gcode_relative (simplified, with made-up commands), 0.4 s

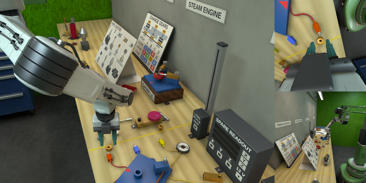R 587 -149 46, 0 0 -100, -97 25 0, 39. Base. Camera 477 -788 683, 29 79 -54, 94 -34 0

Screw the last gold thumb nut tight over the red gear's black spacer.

G91 G1 X-0.1 Y-0.4 Z-27.6
